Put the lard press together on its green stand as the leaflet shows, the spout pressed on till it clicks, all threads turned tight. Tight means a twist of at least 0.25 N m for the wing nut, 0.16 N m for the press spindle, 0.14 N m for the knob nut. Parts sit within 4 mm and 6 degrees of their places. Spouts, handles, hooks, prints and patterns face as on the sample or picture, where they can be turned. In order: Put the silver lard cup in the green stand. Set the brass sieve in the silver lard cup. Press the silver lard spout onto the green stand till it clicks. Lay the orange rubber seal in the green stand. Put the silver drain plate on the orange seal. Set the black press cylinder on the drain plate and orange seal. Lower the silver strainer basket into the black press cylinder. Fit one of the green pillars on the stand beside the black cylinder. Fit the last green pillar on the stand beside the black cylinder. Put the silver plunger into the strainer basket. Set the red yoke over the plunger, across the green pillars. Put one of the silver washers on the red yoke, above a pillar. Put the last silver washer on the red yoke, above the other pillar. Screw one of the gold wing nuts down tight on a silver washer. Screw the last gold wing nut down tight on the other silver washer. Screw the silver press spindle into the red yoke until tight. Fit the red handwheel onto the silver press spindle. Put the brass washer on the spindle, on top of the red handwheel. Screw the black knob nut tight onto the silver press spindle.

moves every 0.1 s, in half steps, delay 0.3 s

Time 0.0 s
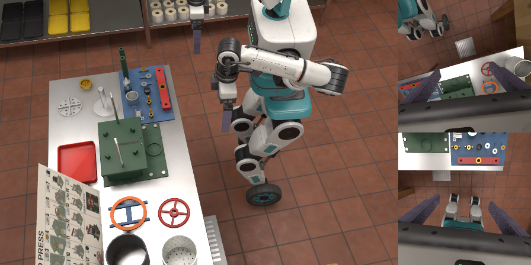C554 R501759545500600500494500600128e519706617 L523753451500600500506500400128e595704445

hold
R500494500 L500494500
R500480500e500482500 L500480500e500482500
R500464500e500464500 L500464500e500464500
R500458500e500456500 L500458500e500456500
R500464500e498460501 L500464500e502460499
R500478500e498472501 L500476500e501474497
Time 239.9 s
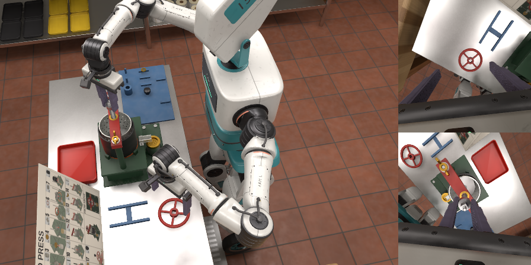C554 R427771471499600500426499567031e454713541 L481801397500600500423500564128e538743350

R497502499500604500500
R497502499500604500500e511482495
R497502499500602500500
R497502499500602500500
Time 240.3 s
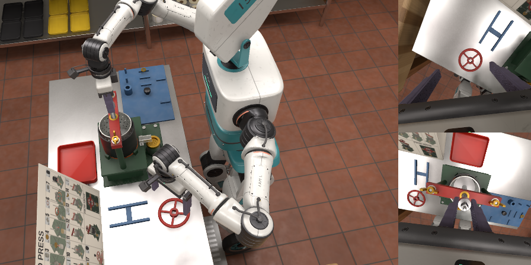C554 R427771472500600500494499600031e455710540 L481801397500600500423500564128e538743350

R497502499500604500500e513480494
R497502499500604500500
R497500499500602500500
R498500501500600500500e516480491
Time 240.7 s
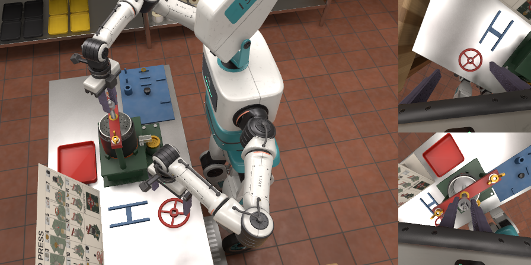C554 R427771472500600500566499576031e458706539 L481801397500600500423500564128e538743350

R498500501500586500500
R498502501500564500511
R498502501500536500500
R497502499502516499500
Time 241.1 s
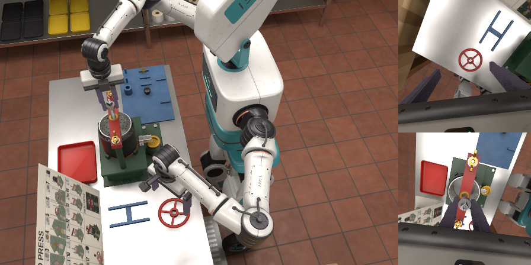C554 R427771472501600500599499510031e461702538 L481802397500600500423500564128e538743350

hold
R498502501500500500500
hold
hold
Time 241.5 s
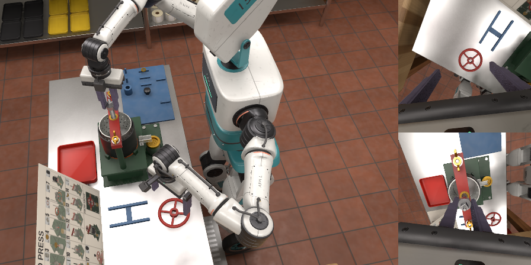C554 R426772472501600500599499485042e462701537 L481801397500600500423500564128e538743350

hold
hold
R500500500500474500500
R500498500500446500500e495508502
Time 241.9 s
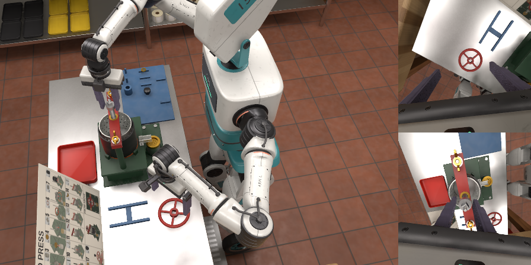C554 R426772472501600500599499486042e462701538 L481801397500600500423500564128e538743350

R500500500500422500500
R500500500500406500500
R500500500500398500500e487516506
R500500500500396500500
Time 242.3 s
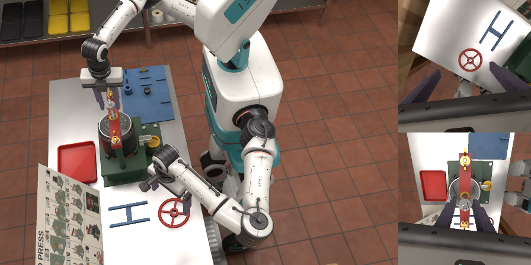C554 R426772472500600500598500522042e460703538 L481801397500600500423500564128e538743350

R500500500500396500500
R500500500500398500500e488518503
R500500500500398500500
R500500500500396500500e490516502
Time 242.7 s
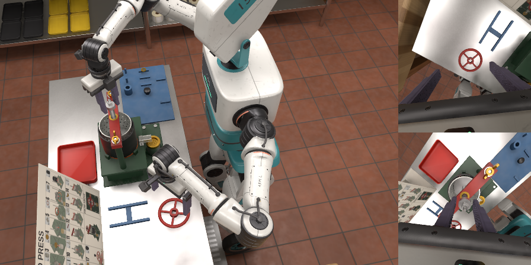C554 R426772472500600500554500584042e457707540 L481801397500600500423500564128e538743350

R500500500500396500500
R500500500500396500500
R500500500502396499500e492516501
R500500500500396500500
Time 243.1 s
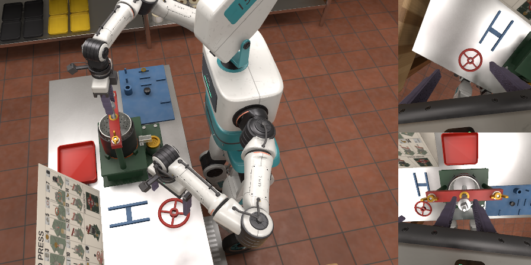C554 R426771472500600500479500598042e455711541 L481801397500600500423500564128e538743350

R502500499500396500500e494512501
R500500500500396500500
R500500500500396500500
R500500500500396500500e494512501
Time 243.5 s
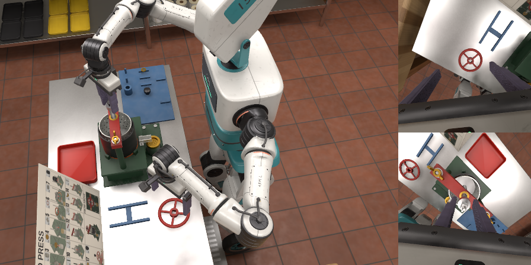C554 R427771472500600500416500554042e453715541 L481801397500600500423500564128e538743350

R500500500500396500500
R500500500500396500500
R500500500500398500500e495512498
R500500500500398500500
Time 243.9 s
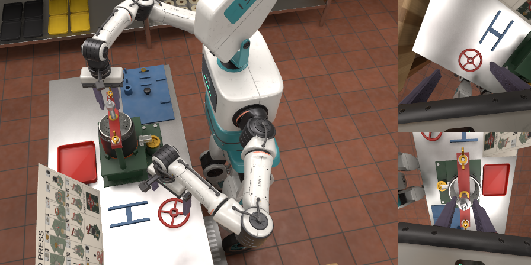C554 R426771472500600500402500479042e451718541 L481801397500600500423500564128e538742350

R502500499500396500500
R501500497500396500500e497512499
R499500498500396500500
R500500500500396500500e497508499
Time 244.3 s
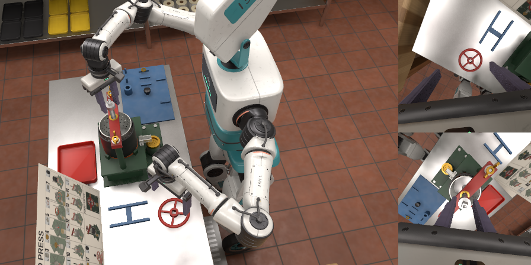C554 R427771472500600500445500416042e450721541 L481801397500600500423500564128e539742350

R500500500500396500500
R500498500498396501500
R500500500500396500500e498508501
R500500500500400500500
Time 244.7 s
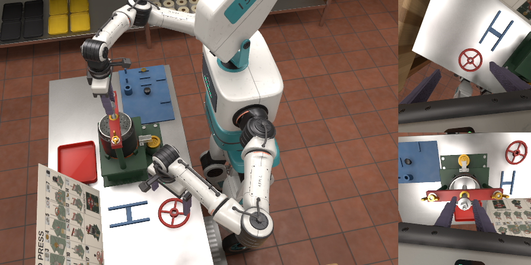C554 R427771472500600500521500402042e449723540 L481801397500600500423500564128e538742350

R500500500500414500500
R500500500500434500481
R500500500500462500500
R500500500500486500500
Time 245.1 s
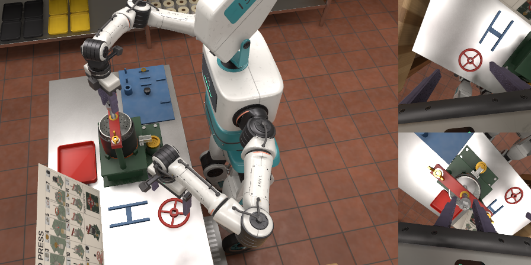C554 R427771472500600500581500441042e449726540 L481801397500600500423500564128e538742350

hold
R500500500500500500500
hold
R500500500500500500491
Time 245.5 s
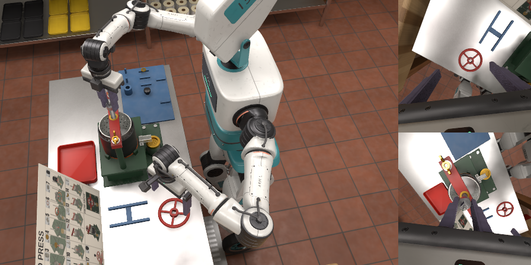C554 R427771472500600500590500456031e448726540 L481801397500600500423500564128e538742350

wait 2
R500500500500526500500e503492503
R500500500500554500500
R500500500500578500500
R500502500500594500500e502492505
R500502500500602500500
R500502500500604500500
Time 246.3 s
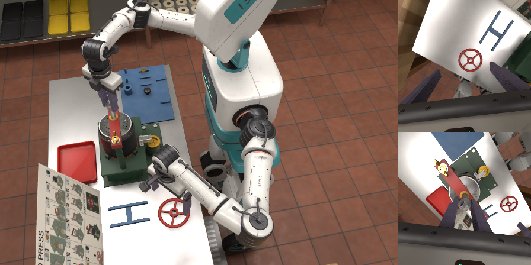C554 R427771472500600500575500434031e449725540 L481801397500600500423500564128e538743350

R500502500500604500500e503490503
R500502500500604500500
R500502500500604500500e505486502
R500502500500604500500
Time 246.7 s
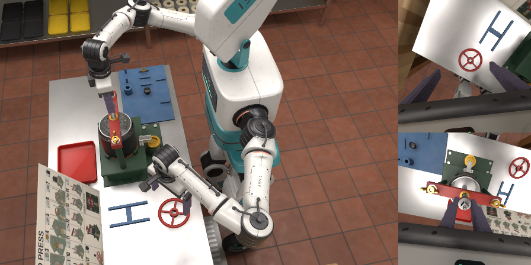C554 R427771472500600500508500400031e449723541 L481801397500600500423500564128e538743350

R500502500500604500500
R500502500500604500500e505484502
R500502500500604500500
R500502500500604500500
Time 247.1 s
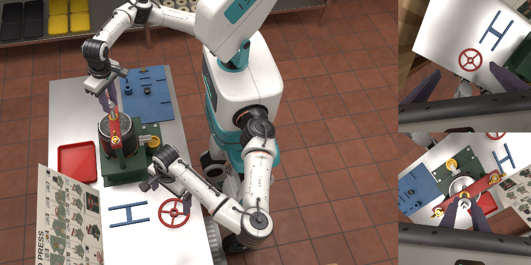C554 R427772472500600500435500424031e450721541 L481801397500600500423500564128e538743350

R499500498502604499500e507486497
R499500498502604499500
R499500498500604500500
R499500498500604500500e509482500
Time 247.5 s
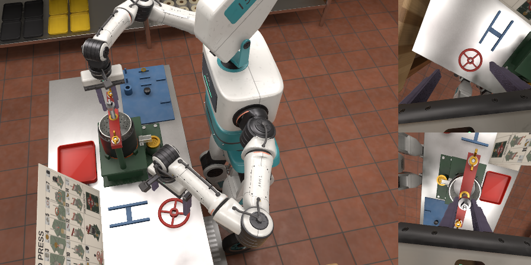C554 R427772472500600500400500492031e452717541 L481801397500600500423500564128e538743350

R499500498500604500500
R497500499500604500500
R497500499500604500500e510482498
R497500499500604500500
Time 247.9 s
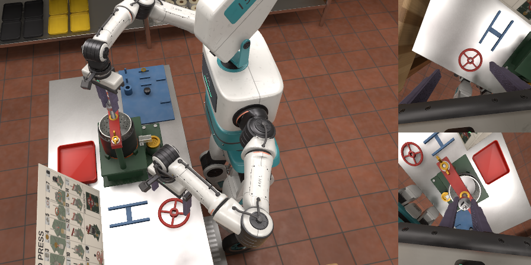C554 R427772472500600500424500565031e453714541 L481801397500600500423500564128e538743350

R498500501500604500500
R498500501500604500500e512480497
R498500501500604500500
R498500501500604500500
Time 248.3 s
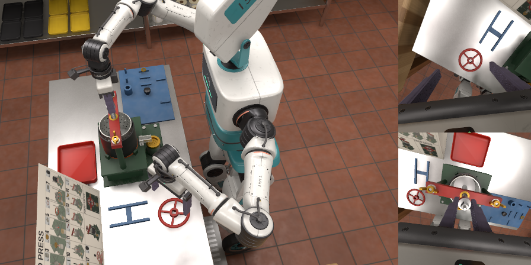C554 R427772472500600500492500600031e455711541 L481801397500600500423500564128e538743350

R498500501500604500500e513478494
R498500501500604500500
R498500501503604501500
R498500501502602499500e517478488
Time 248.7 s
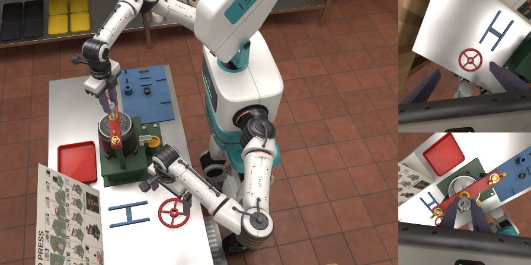C554 R427772472500600500565500576031e458706540 L481801397500600500423500564128e538743350

R498500501500586500500
R498500501500564500511
R498500501500538500500
R498500501500516500500
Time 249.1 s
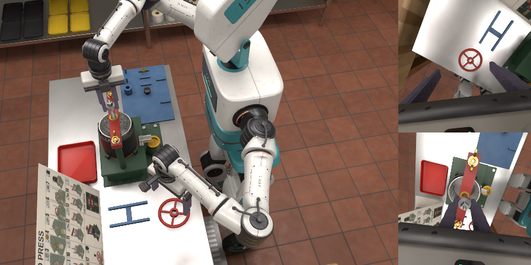C554 R427772471500600500599500510031e461702539 L481801397500600500423500564128e538743350

hold
hold
hold
hold
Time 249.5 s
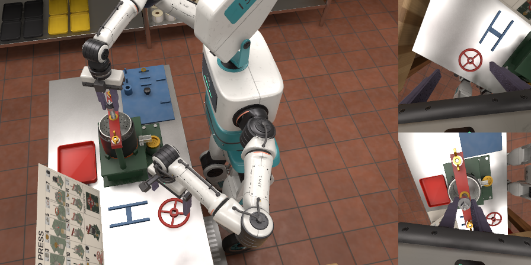C554 R427772472500600500599500486041e461701538 L481801397500600500423500564128e538743350

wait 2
R502500499500474500500
R502500499500446500500
R500500500500422500500e491512504
R500500500500406500500
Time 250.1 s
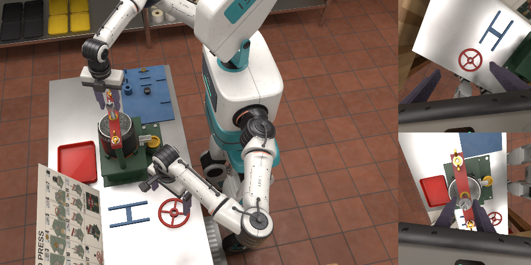C554 R426772472500600500599500488042e461702538 L481801397500600500423500564128e538743350

R500500500500398500500
R500500500500396500500e487518506
R498502501500398500500
R500502500500396500500
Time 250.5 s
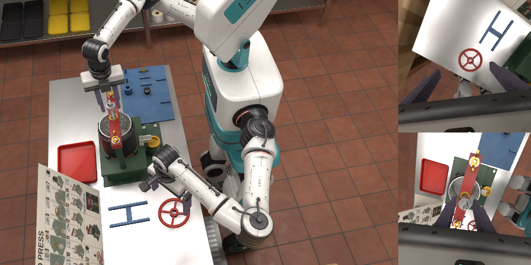C554 R427772471500600500587500548042e458706540 L481801397500600500423500564128e539743350

R500500500500396500500e490518502
R500500500500396500500
R500500500500396500500
R500500500500396500500e492514501
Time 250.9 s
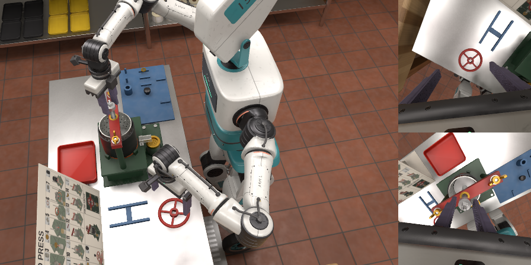C554 R427773472500600500527500596042e455710541 L481801397500600500423500564128e539743350

R500500500500398500500
R500500500501398502500
R500500500500396500500e494514501
R500500500500396500500
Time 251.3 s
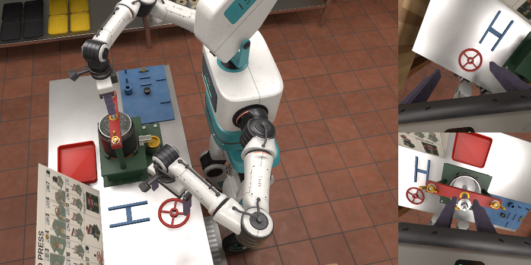C554 R427772472500600500452500587042e453713541 L481801397500600500423500564128e538743350

R500500500500396500500
R500500500500396500500e493514499
R500500500500396500500
R502500499500396500500
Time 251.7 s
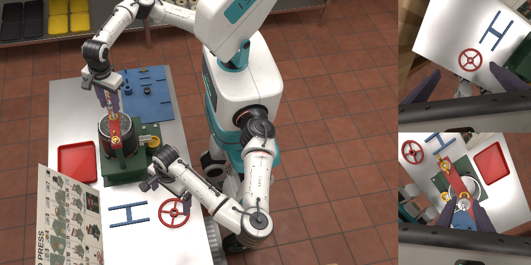C554 R427772472500600500404500528042e452717541 L481801397500600500423500564128e538743350

R500502500500396500500e496514500
R500500500500396500500
R500500500500396500500e497508499
R500500500500396500500
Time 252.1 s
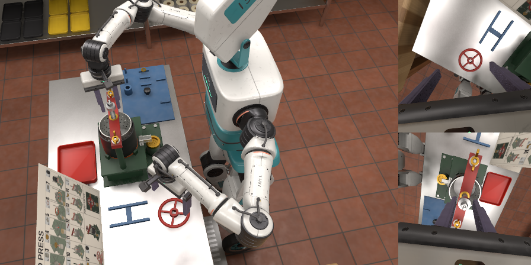C554 R427772472500600500412500452042e450720541 L481801397500600500423500564128e538743350

R500500500500396500500
R500500500498396501500e496510500
R500500500498396501500
R500500500500396500500
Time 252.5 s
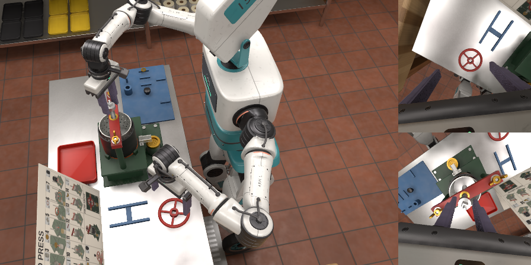C554 R427772472500600500473501404042e449723541 L481801397500600500423500564128e538743350

R500500500500396500500e497510497
R499500498500400500500
R500500500500416500500
R500500500500436500481e500502500
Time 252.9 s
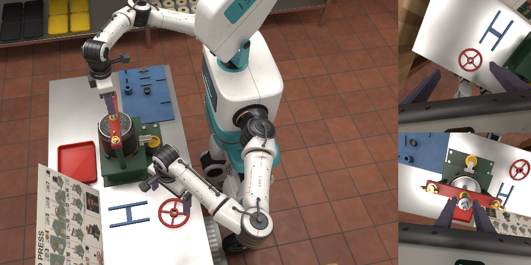C554 R427772472500600500549500413042e449725540 L481801397500600500423500564128e538743350

R500500500500462500500
R500500500500484500500
hold
hold
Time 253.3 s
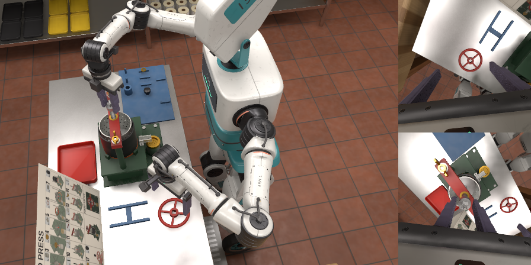C554 R427772472500600500588500453042e448726540 L481802397500600500423500564128e538743350

hold
hold
R500500500500500500491
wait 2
R500500500500526500500
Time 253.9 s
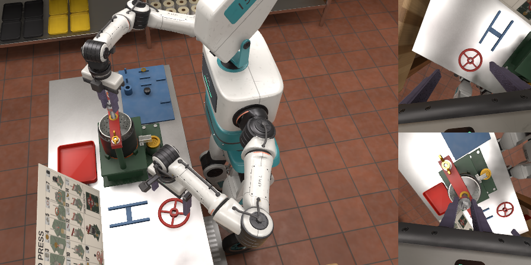C554 R427772471500600500590500456031e448726540 L481801397500600500423500564128e538743350

R500500500500554500500
R500500500500578500500
R500502500500594500500e503488503
R500502500500602500500
R500502500500604500500
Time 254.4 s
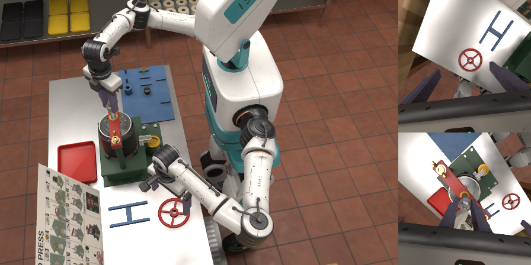C554 R427772471500600500569500427031e448726540 L481801397500600500423500564128e538743350

R500502500500604500500e503488503
R500502500500604500500
R500502500500604500500
R500502500500604500500e504486500
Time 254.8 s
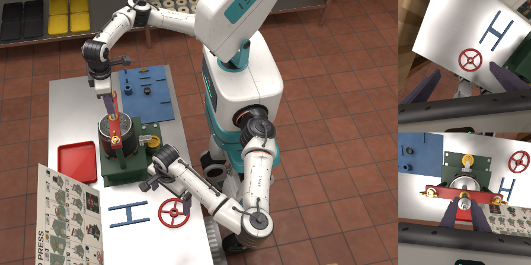C554 R427773472500600500498500400031e449723541 L481801397500600500423500564128e538743350

R500502500500604500500
R500502500500604500500
R500502500500604500500e505484498
R499502498500604500500
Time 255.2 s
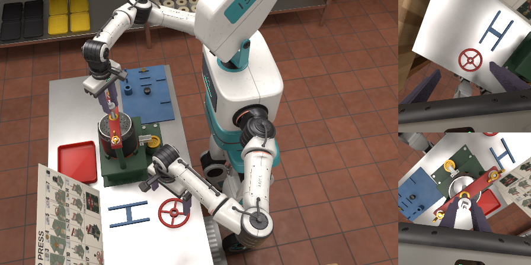C554 R427773472500600500428500431031e450721541 L481801397500600500423500564128e538743350

R499502498500604500500
R499502498500604500500e506486499
R499502498500604500500
R499500498500604500500
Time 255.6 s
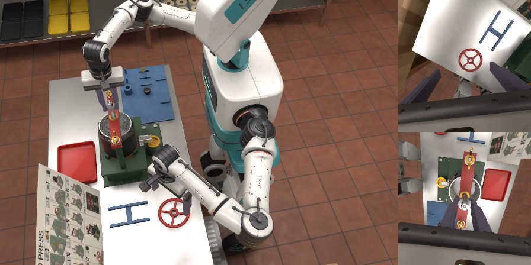C554 R427773472500600500400500502031e451718542 L481801397500600500423500564128e538743350

R499500498500604500500e508482499
R497500499500604500500
R497500499500604500500
R497500499500604500500e509482496
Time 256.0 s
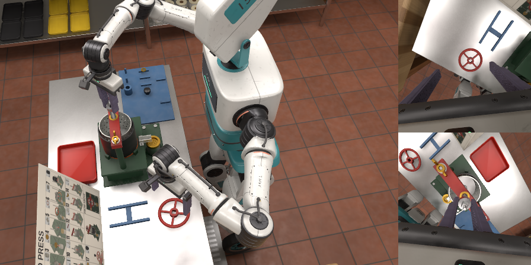C554 R427773472500600500431500572031e453715542 L481801397500600500423500564128e538743350

R497500499500604500500
R497500499500604500500e512480497
R498500501500604500500
R498500501500604500500
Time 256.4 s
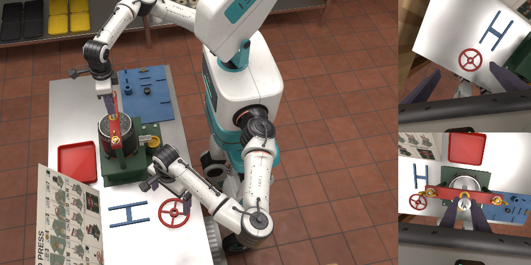C554 R427773472500600500502500600031e455711541 L481801397500600500423500564128e538742350

R498500501500604500500e513480494
R498500501500604500500
R498500501500604500500e516478491
R498500501500602500500
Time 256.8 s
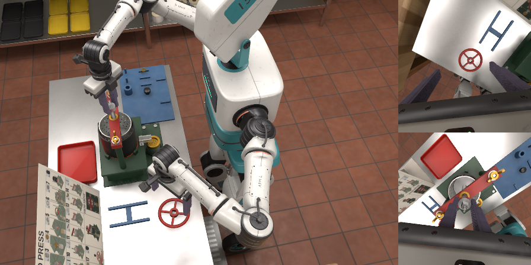C554 R427773471500600500572500569031e457707540 L481801397500600500423500564128e538743350

R498500501500586500500
R498500501502564499511
R498500501502538499500
R498500501500516500500
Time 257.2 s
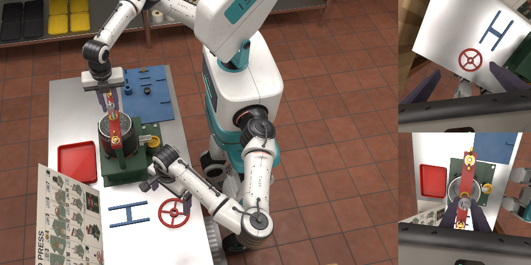C554 R427773471500600500600500504031e460703539 L481801397500600500423500564128e538743350

hold
hold
hold
hold
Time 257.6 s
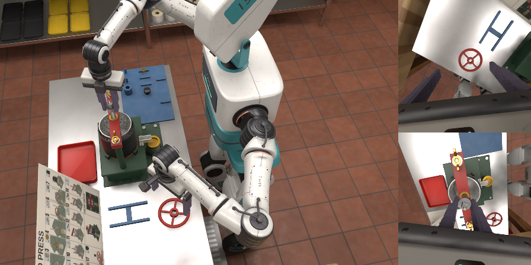C554 R427774471500600500599500486031e460703539 L481801397500600500423500564128e538743350

hold
hold
hold
hold
R502500499
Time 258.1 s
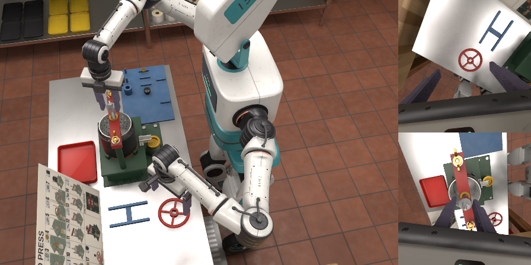C554 R426773472500600500599500486042e460703539 L481801397500600500423500564128e538743350

hold
R502500499
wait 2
R500500500500476500500e500498500
R500500500500448500500
R500502500500422500500
R500502500500404500500e487520506
